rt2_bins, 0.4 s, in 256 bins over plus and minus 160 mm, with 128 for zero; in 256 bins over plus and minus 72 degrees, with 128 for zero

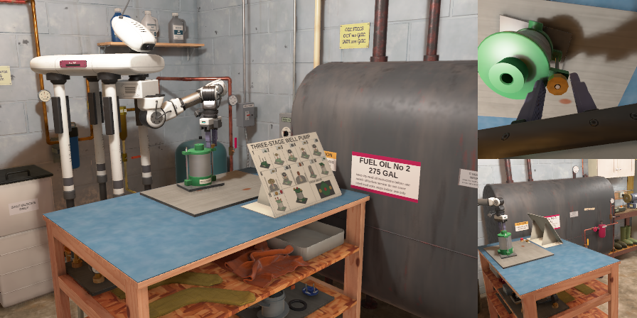R 577 -138 193, 1 1 -100, 28 96 1, 37. Base. Camera 1122 -1962 542, -22 95 -21, 97 22 -1

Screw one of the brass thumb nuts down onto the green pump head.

0 128 128 128 128 128 210 168 128 128 128
